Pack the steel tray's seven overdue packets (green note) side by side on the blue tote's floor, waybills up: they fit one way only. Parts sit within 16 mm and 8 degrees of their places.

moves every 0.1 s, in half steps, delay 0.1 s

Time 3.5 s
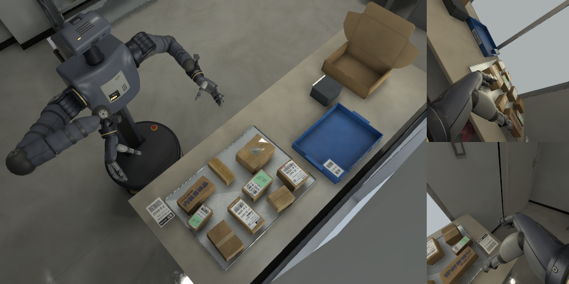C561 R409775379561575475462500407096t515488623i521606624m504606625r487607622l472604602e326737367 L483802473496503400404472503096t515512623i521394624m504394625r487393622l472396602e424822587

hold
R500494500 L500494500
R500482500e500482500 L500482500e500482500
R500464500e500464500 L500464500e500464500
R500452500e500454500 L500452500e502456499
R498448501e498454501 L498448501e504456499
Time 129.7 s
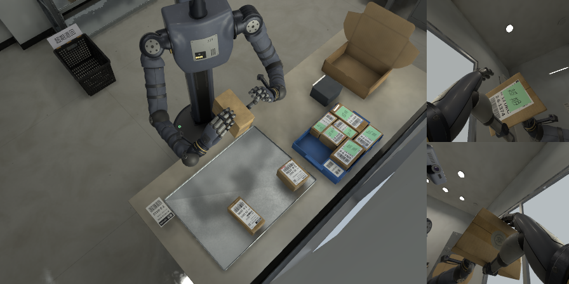C561 R503763423575502566515402486096t515485621i521610621m504610623r487609620l472605602e424809454 L523762439421503439490598518096t515531611i521376612m504375613r488374609l471379589e567822540

hold
hold
hold
L487502494499500504500t500498501i500502501r500501501l500501501
L473504487496500505500t500495503i500504502m500501501
R498498499503500499500 L463504479497500503500t500499501i500501501m500501500
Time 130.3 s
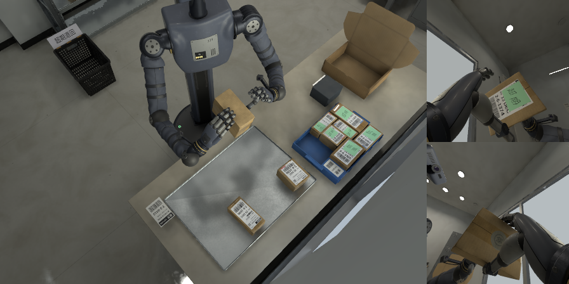C561 R503763423575502566515402486096t515485621i521610621m504610623r487609620l472605602e423810454 L522763439421502439489598518096t515531612i521376612m504375613r488374609l471379589e566823539

L460502476499500502500t500496502i500502501r500506504l501504504
R499498502 L469500479499500502500t500496503i500503503m500507506r500506504
L481500487t500492505i500504503m500509507r500506504l501504504
L491500495i500503503m500504504r500505504l500505504
Rm501492502 Lt500498502i500505504m500504503r500504503l500504504
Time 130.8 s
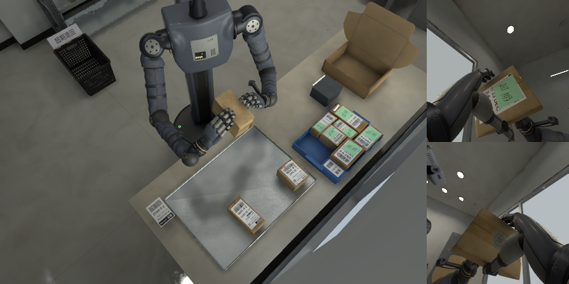C561 R502763423575501566515402485096t515485621i521610621m504610623r487609620l472605602e423810455 L513763433420499439487598516096t515523617i521381616m504383619r488382615l472384594e558826533

Lt500502499
Lt500501499i500504502
Lt500498500i500503501m500502500
Lt500495502i500506503m500503501r500507504l500506505
Lt500495502
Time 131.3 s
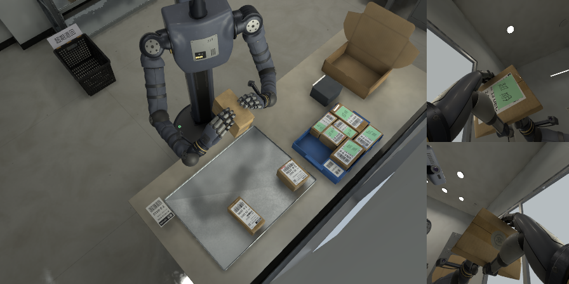C561 R502763423575501566515402485096t515485621i522610621m504610623r488609620l472605602e423810455 L513763433421499439487598517096t515521618i521386619m504386621r488385617l472388597e558825533

Li500505502m500502501r500506503l500506504
Lt500497501i500505502m500502501r500502501l500503502
Lt500495501i500506502m500503501
Lt500494502r500502501
Lt500494502i500507503m500503501r500503501l500502501
Lt500493502i500508503r500504501
Lt500493502i499509503m500504501
Lt500492502i499510504
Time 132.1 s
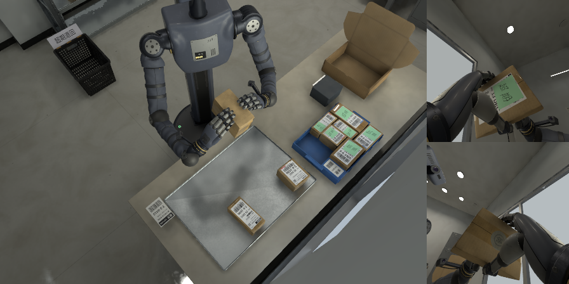C561 R502763423575502566515402485096t515485620i521610621m504609623r488609621l472605602e423810455 L513763433421499439487598516096t515515620i521388621m504389623r488390620l472396602e558825533

R502500501498500499500t497512503i500491503m500495501r500494502 Lt499491502
Rt499504501i500497501m500498500r500498501 Lt499490502i500511504m500505501
R499498502t500499500i500501500m500501500r500501500l500501500
Rt500498499i500502499m500502499r500502498l500502499 Lt499488502i500514504m500506501r500505501
Rt497497498i500503498m500503498r500504497l500504498
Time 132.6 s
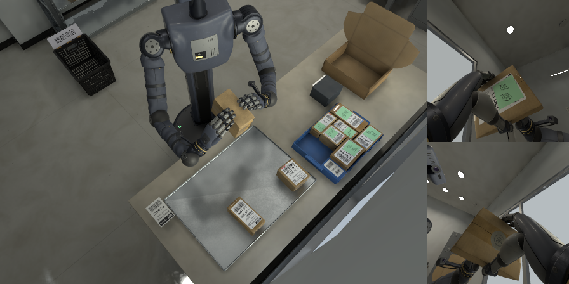C561 R502763423575502566515402486096t516482620i521612620m504610623r487610621l472605602e423810454 L513764433421499439487598516096t515515621i521388621m504389623r488390620l472396602e558826533

Rt499497498i500504497m500505497r500505497l500505497 Lt498486503i500514505
Rt500492495i500509494m500510493r500511493l501508493 Lt497484503i500514505m500507502r500504501
Rt501492494i500506496
Rt499493495i500504498l500508494 Lt497482503i500515504
Rt500499498l499505496 Lt498480504i499516505m501507501r501504501
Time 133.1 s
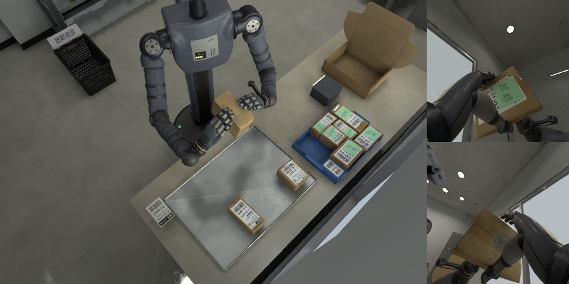C561 R502763423575502566515402486096t515472614i521620615m504621616r487621613l473614595e423810455 L513764433421500439487598517096t515516621i521389621m504390623r487390620l472396602e558825533

R498500499i500501500l499503498 L501496503
R487500489t501501501l500501499 L512498508500500500500e516494509
R469500479e497496497 L527502515501502496500e527490520
R449500470e494496498 L542510518505502491500e544482525
R431498467e491498497 L556516515509502484500
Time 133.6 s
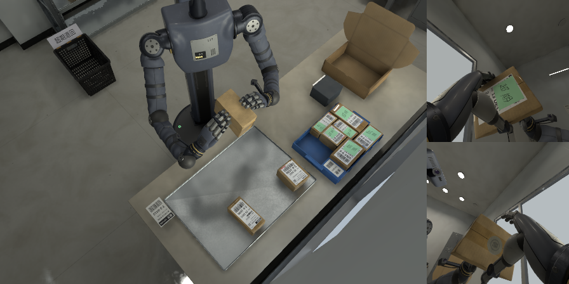C561 R498763420575502566515402486096t515472614i521621615m504621615r487622612l472617593e423809454 L517764435420502440489598518096t514516621i521389622m504391623r488391620l472396602e562824535

R416498466e482496496 L565526507514504477500
R408500467 L572530499516506472500
R407502469 L573532495518506470500
R412500473 L572532492519504468500
R427498480 L571534494519504468500
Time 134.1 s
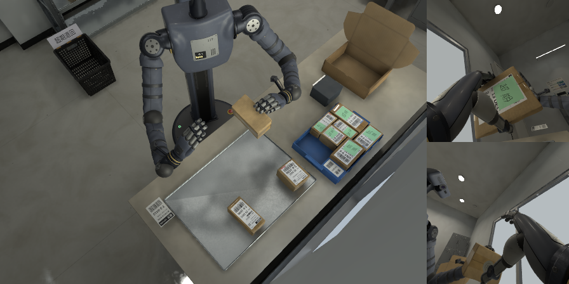C561 R474763411575502566515402486096t515472614i521621615m504621615r487622612l472616593e417807453 L536774436422530446514594533096t514516621i521389622m504391623r488391620l472396602e583812540

R446498486 L573534495519504468500e563432502
R471498492 L573534495520504466500
L572532492521504467500
L570534492521504469500t499481503
L570534494519502468500
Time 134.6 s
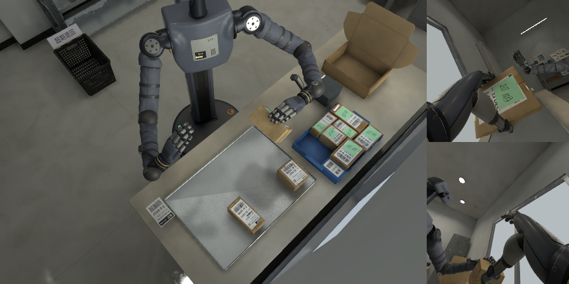C561 R465763408575502566515402486096t515472614i521621615m504621615r487622612l472616593e412805451 L558786434436565459544575549096t515516621i521389621m504390623r488390620l472396602e600792539

L570534494519502468500
R499500502 L571534494521502469500
L570534494521502469500
L570534494521502467500
L568534491521502467500t497483502r500505502
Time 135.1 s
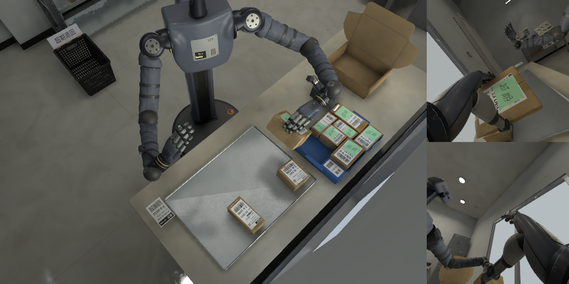C561 R465763408575502566515402486096t515472614i521621615m504621615r487622612l472616593e412805451 L578797433458588476564547561096t515515622i521388621m504390623r488390620l472396602e605782533

L568534491519500468500
L568536493519500468500
L568536493521500469500t496484502i500517505r501508502
L566534492521500469500e499474458
L562532491520500471500e497474459
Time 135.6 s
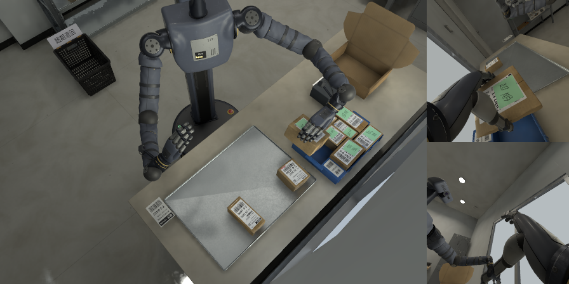C561 R465763408575502566515402486096t515472614i521621615m504621615r487622612l472616593e412805451 L596807432483598493573517566096t515514622i521388621m504389623r488390620l472396602e605778524

L551526494516500476500
L537520496513500481500
L520510498506500489500
Lt495485501i500518505m500509501
hold
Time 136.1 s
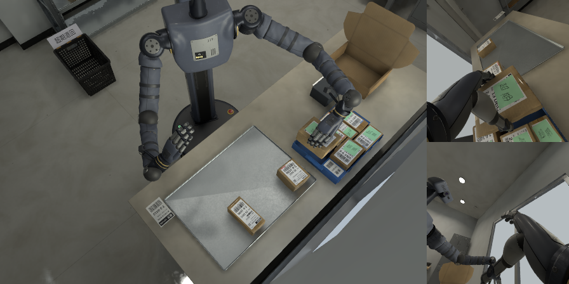C561 R465763408575502566515402486096t515472614i521621615m504621615r487622612l472616593e412805451 L607814431499600505574497567096t515514622i521388621m504389623r488390620l472396602e604773516

hold
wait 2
R497498501 L498494499
hold
R497500501
hold
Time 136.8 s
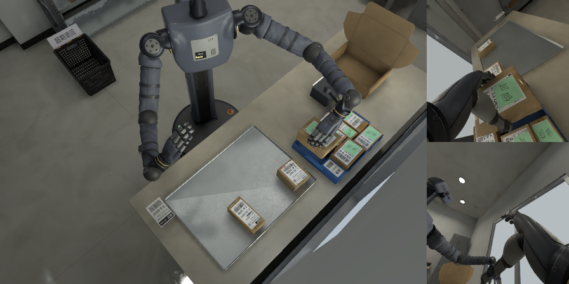C561 R465763408575502566515402486096t515472614i521621615m504621615r487622612l472616593e411805451 L607813431499600505574497567096t514513621i521389621m504390623r488390620l472396602e604773516

hold
L499498504497500497500
L497502508494502494500t496487502l500501501
L497508509494502492500
L497514509496500494500
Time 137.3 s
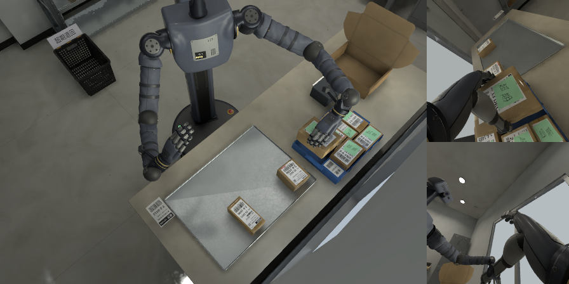C561 R465763408575502566515402486096t515472614i521621615m504621615r487622612l472616593e411805451 L607814432503600502575497566096t513515621i522390621m504391623r488391620l472397603e605774519

L498522506497500497500t498486502i499514504m501507501r500507502
L501528503
L504522499
L506514500
L506506500
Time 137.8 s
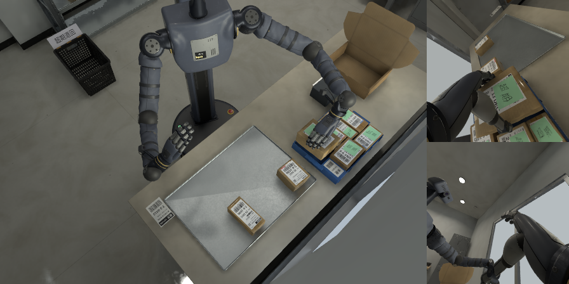C561 R465763408575502566515402486096t515472614i521621615m504621615r487622612l472616593e411805451 L608820432504600500575496566096t514515621i521390621m505390623r488391620l472397603e605776521

L506504500t499486502m500507501
L504508499
L500512500
L497510501
L497504501
